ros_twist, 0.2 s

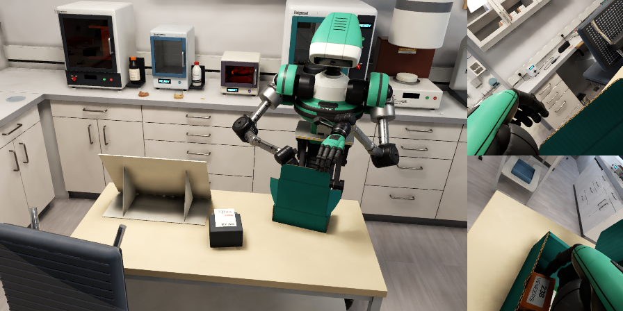R 459 -29 907, -1 0 -100, 10 100 0, 33, tips 15 14 124, 15 80 125, 6 45 63, -10 41 56, -22 42 51. L 561 20 1119, 41 -10 -91, -88 22 -42, 63, tips 15 -8 124, 21 -85 125, 4 -86 126, -12 -86 122, -27 -88 109. Base. Camera 1925 39 1818, -87 -23 -45, -27 96 3

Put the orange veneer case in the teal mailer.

right_twist: {linear: {x: 0.055, y: -0.005, z: 0.026}, angular: {x: 0.00, y: 0.00, z: -0.28}}
right_gripper: {position: 0.019}
right_thumb: {thumb_x: 0.000, thumb_y: 0.000, thumb_z: 0.000}
right_index: {index_x: 0.000, index_y: 0.000, index_z: 0.000}
right_middle: {middle_x: 0.000, middle_y: 0.000, middle_z: 0.000}
right_ring: {ring_x: 0.002, ring_y: 0.009, ring_z: -0.003}
right_little: {little_x: 0.000, little_y: 0.000, little_z: 0.000}
left_twist: {linear: {x: 0.000, y: 0.000, z: 0.000}, angular: {x: 0.00, y: 0.00, z: 0.00}}
left_gripper: {position: 0.063}
left_thumb: {thumb_x: 0.000, thumb_y: 0.000, thumb_z: 0.000}
left_index: {index_x: 0.000, index_y: 0.000, index_z: 0.000}
left_middle: {middle_x: 0.000, middle_y: 0.000, middle_z: 0.000}
left_ring: {ring_x: 0.000, ring_y: 0.000, ring_z: 0.000}
left_little: {little_x: 0.000, little_y: 0.000, little_z: 0.000}
cmd_vel: {linear: {x: 0.000, y: 0.000}, angular: {z: 0.00}}
